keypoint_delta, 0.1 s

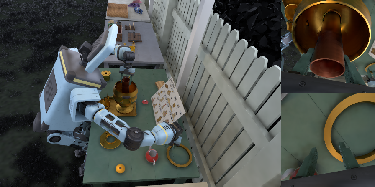R 308 1091 672, 0 100 0, 94 0 -34, 46. L -35 863 1076, -6 94 -34, 99 0 -17, 59. Base. Camera 1155, 6 67 74, 100 -9 0

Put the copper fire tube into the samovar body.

R500524500499501500499501500 L500499500490501502510501498
